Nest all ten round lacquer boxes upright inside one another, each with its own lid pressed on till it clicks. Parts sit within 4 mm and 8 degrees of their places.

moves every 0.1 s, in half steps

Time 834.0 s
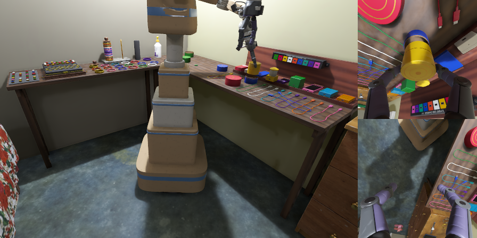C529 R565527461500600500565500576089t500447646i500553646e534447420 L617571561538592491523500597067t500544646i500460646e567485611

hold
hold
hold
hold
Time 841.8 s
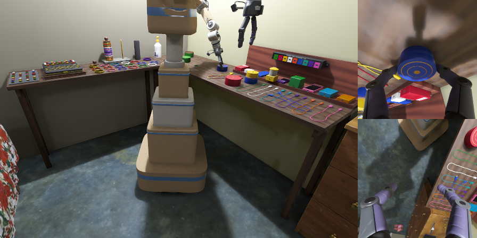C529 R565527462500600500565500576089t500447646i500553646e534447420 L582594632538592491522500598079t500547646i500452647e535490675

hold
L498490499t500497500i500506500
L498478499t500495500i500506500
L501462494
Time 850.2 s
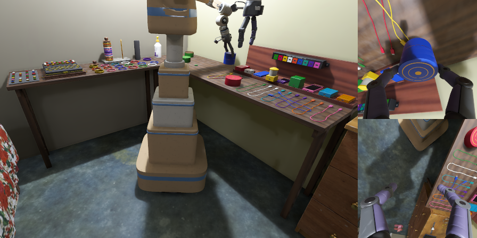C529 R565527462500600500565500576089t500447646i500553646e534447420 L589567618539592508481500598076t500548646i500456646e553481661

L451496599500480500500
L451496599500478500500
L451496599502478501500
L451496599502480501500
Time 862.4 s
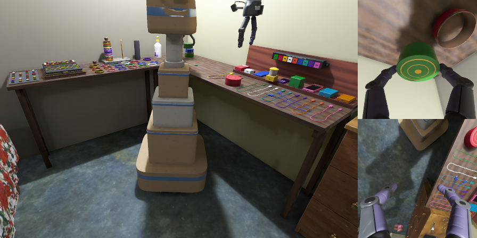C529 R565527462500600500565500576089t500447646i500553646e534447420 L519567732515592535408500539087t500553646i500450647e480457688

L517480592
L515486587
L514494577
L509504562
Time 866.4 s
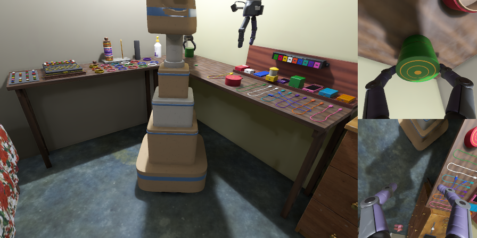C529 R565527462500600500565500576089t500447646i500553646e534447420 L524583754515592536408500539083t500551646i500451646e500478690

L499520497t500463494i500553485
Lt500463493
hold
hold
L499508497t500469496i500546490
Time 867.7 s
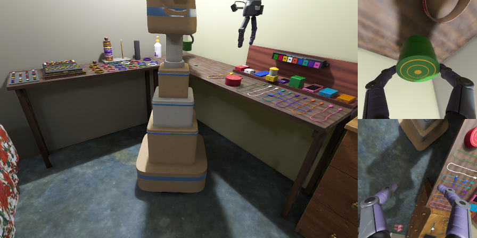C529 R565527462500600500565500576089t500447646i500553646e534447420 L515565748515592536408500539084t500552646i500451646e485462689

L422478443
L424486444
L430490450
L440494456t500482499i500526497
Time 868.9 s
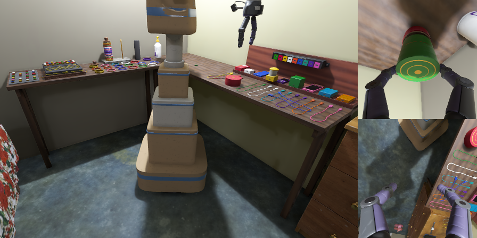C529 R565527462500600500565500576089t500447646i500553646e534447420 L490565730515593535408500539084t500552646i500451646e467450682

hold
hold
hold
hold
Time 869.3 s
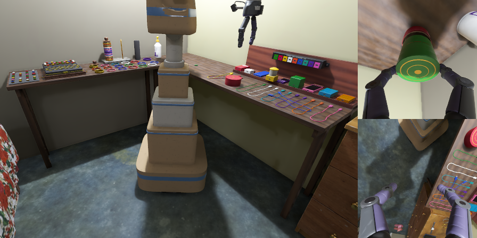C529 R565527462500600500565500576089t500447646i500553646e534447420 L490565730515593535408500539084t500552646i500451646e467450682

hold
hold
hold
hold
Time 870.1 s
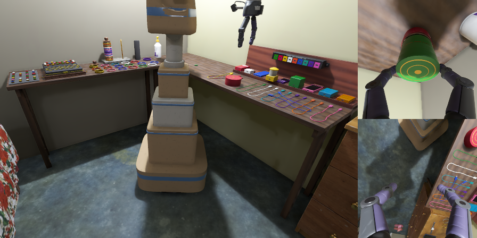C529 R565527462500600500565500576089t500447646i500553646e534447420 L490569730515593535408500539084t500552646i500451646e468453683

L498518499
L498522499
L499524497
L498524499
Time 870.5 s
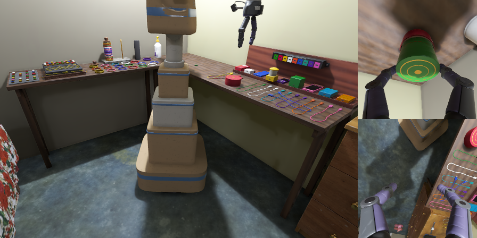C529 R565527462500600500565500576089t500447646i500553646e534447420 L491576730515593535408500539084t500552646i500451646e470458685

L497526498
L497524498502500501500
L499516497
L499508497
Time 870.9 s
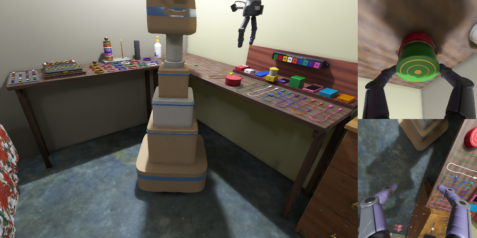C529 R565527462500600500565500576089t500447646i500553646e534447420 L491581730514593535408499539084t500552646i500451646e473463687

L497500498
hold
hold
L498500499t500491500i500513500
L498500499500502500500t500501500i500500501
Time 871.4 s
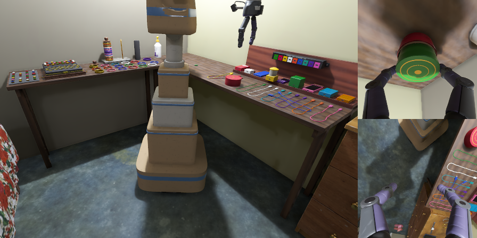C529 R565527462500600500565500576089t500447646i500553646e534447420 L490582730514592535408500539085t500552646i500451646e474464687

Lt500502500i500498500
Lt500504500i500496500
L499494497t500509500i500490500
L499488497t500512500i500487500
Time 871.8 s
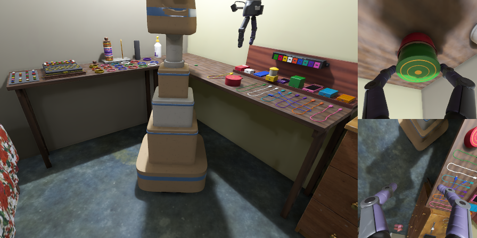C529 R565527462500600500565500576089t500447646i500553646e534447421 L491582730515593535408500540095t500557646i500446647e474464687

L498478499t500508500i500490500
L498468496t500502500
L505456489500502500500
L518446478500506500500
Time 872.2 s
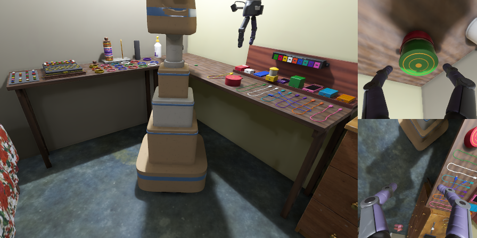C529 R565527462500600500565500576089t500447646i500553646e534447420 L491575729515593535408499540111t500564646i500436647e471458685

L540458457498514499500e487464487
L559478438497520501500e499480495
L571492429497522501500e506496501
L575502426497522501500e516504508
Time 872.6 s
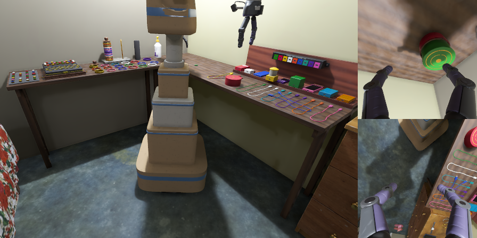C529 R565527462500600500565500576089t500447646i500553646e534447421 L503570717518593532414499552111t500564646i500436647e470453684

L578506426497522501500
L577504427497522501500
L578502430497522501500
L580504429496524502500
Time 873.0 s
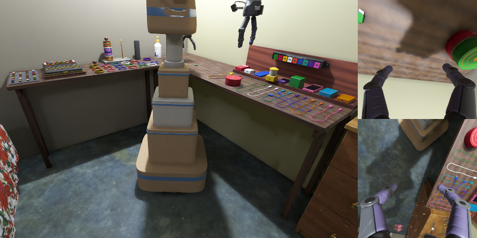C529 R565527462500600500565500576089t500447646i500553646e534447421 L521571701522594526425499566111t500564646i500436647e477457687

L578504430496524502500
L578502426496522502500
L577502423499522502500
L573502425499522502500
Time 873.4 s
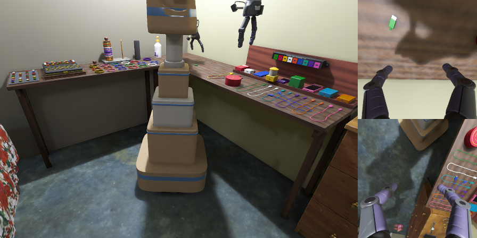C529 R565527462500600500565500576089t500447646i500553646e534447420 L539573686524595521437499578111t500564646i500436647e488464690

L572502420496524502500
L569500418498524503500
L564500415499522502500
L561500411499522502500
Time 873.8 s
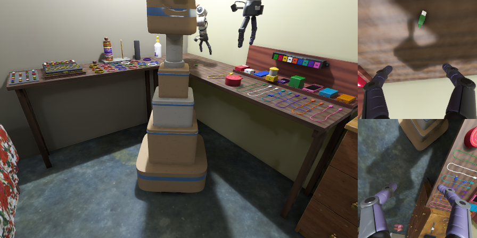C529 R565527462500600500565500576089t500447646i500553646e534447420 L555574667526596514452500588111t500564646i500436647e504475690

L553502408498522503500
L551502405498524503500e595542467
L545500406501522503500
L543500402501522503500
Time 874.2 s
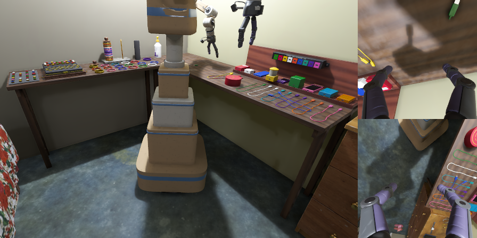C529 R565527462500600500565500576089t500447646i500553646e534447420 L566574647526596509468500595111t500564646i500436647e524485683

L536502398498522503500
L529502398498522503500e587516438
L525502398501522503500e592502425
L523500397501522503500e587496419
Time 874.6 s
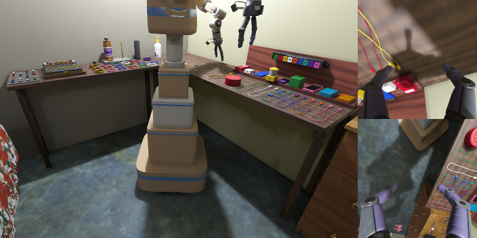C529 R565527462500600500565500576089t500447646i500553646e534447420 L574575624524597504485500599111t500564646i500436647e544489669

L518500394498524503500e577490411
L514502392498524503500e568488410
L512502392501522503500e562490402
L509502393501522503500e551494397
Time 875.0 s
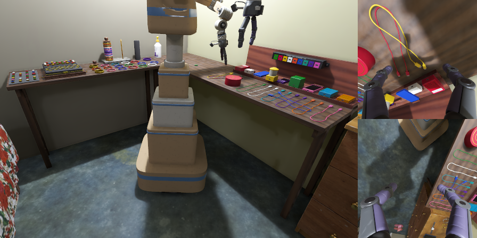C529 R565527462500600500565500576089t500447646i500553646e534447420 L578576600522598500502499600111t500564646i500436647e559487649

L508502395499524502500e535500407
L507504392499524502500
L508504395499522502500
L508504395500522500500
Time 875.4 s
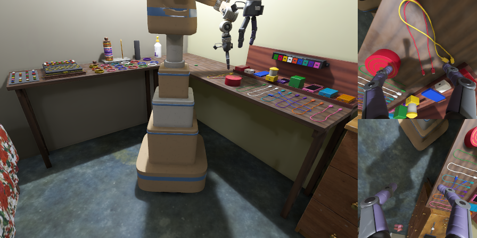C529 R565527461500600500565500576089t500447646i500553646e534447420 L580578577520598497519499598111t500564646i500436647e566488627

L510506399498522499500
L510506406498522499500
L510508422498518499500
L510510438498514499500
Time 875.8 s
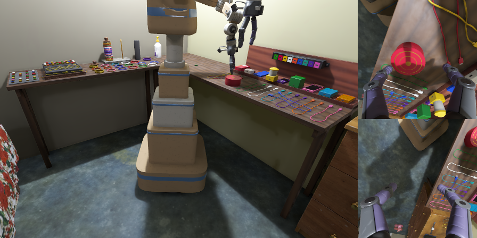C529 R565527461500600500565500576089t500447646i500553646e534447420 L583580556519598494534499594111t500564646i500436647e565490609

L505512461498510499500
L501512482
L500506496
hold
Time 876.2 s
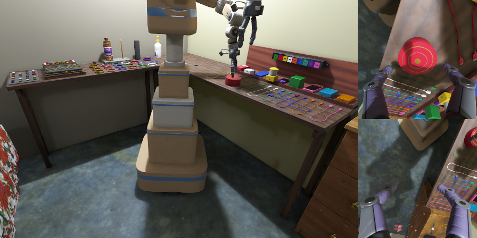C529 R565527461500600500565500576089t500447646i500553646e534447420 L584583550519598492539500592111t500564646i500436647e564491603

L499498502
hold
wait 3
L497498505
L499498506
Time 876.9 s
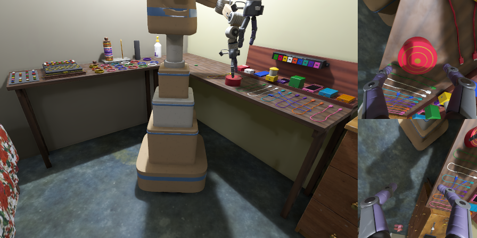C529 R565527461500600500565500576089t500447646i500553646e534447420 L584583550519598492539500592111t500564646i500436647e564491604

hold
hold
hold
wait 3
L496510502
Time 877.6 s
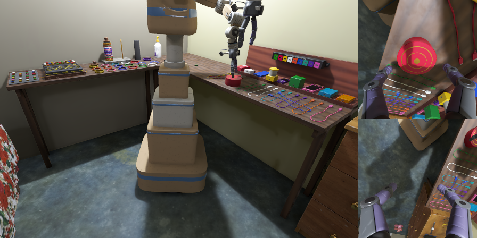C529 R565527461500600500565500576089t500447646i500553646e534447420 L584583550519598492539500592111t500564646i500436647e564491604

L493524503
L495530501
L496530502
L497522501
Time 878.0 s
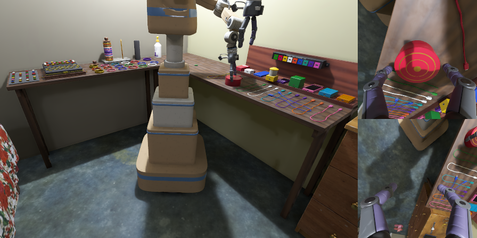C529 R565527461500600500565500576089t500447646i500553646e534447420 L584590551519598492538500592111t500564646i500436647e562495603

L499512502
hold
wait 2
Lt500485500i500511500
hold
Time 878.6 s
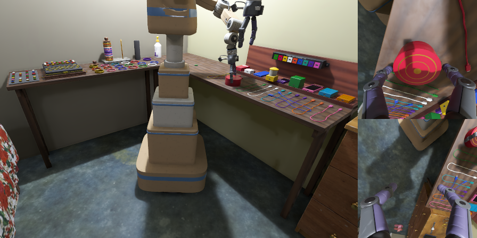C529 R565527461500600500565500576089t500447646i500553646e534447420 L584591550519598492539500592106t500561646i500438647e562496602

Li500511500
Lt500506500i500501500
Lt500504501i500506501
Lt500502501
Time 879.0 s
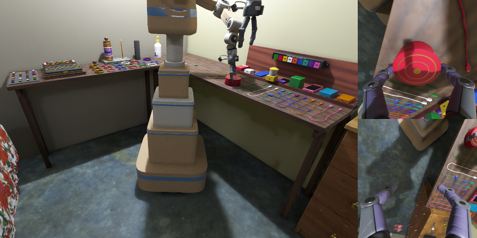C529 R565527461500600500565500576089t500447646i500553646e534447420 L584591550519598492539500592098t500558646i500443647e562496602

Lt500496501i500507501
Lt500495500
L498490503
L497478505
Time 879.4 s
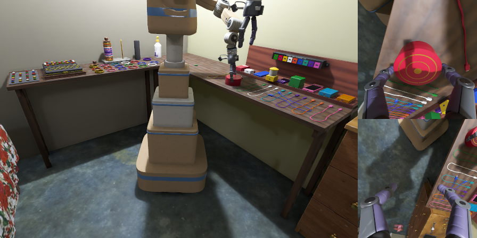C529 R565527461500600500565500576089t500447646i500553646e534447420 L584590551519598492538500592095t500557646i500445647e562496603

L493466519500496500500i500506500
L485458545500490500500
L479462574500484500500
L473472594500480500500
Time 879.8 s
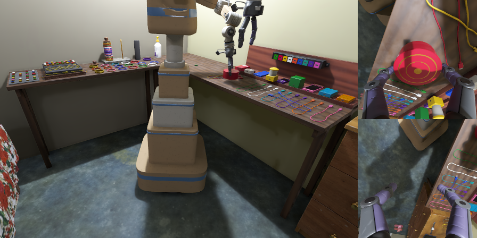C529 R565527462500600500565500576089t500447646i500553646e534447420 L581583562520598494530500595095t500557646i500445647e565493613

L473478603500478500500
L475480611500476500500e497484594
L477482608500476500500e496468584
L476484609501476503500e489466587
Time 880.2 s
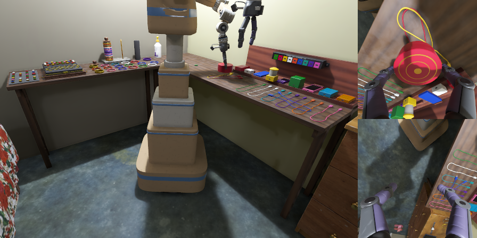C529 R565527462500600500565500576089t500447646i500553646e534447420 L575579586522598497513500599095t500557646i500445647e564489633

L479484609501476503500
L479484609502476501500
L477486610502476501500
L477488610500476500500
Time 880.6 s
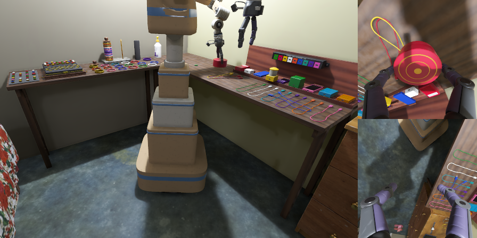C529 R565527462500600500565500576089t500447646i500553646e534447420 L571576610521598501494500600095t500557646i500445647e557485654

L474488608500476500500
L472488604502478501500
L469486605502476501500
L464488602500476500500
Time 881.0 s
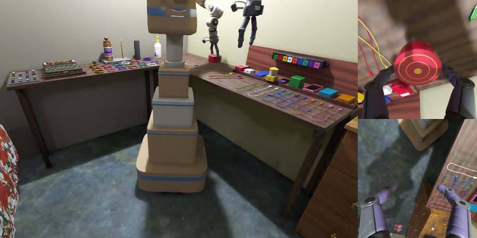C529 R565527462500600500565500576089t500447646i500553646e534447420 L565573633520598505476500597095t500557646i500445647e541481674

L458488603500476500500
L454488603500476500500
L451490596502476501500
L446490596502476501500
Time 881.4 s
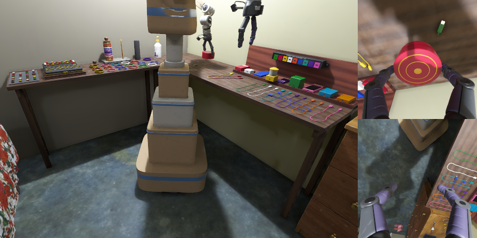C529 R565527462500600500565500576089t500447646i500553646e534447420 L554572655519598508459500591095t500557646i500445647e517477687

L441488593500476500500
L436488590501476498500
L433488588502476501500
L430486584502476501500e400478495
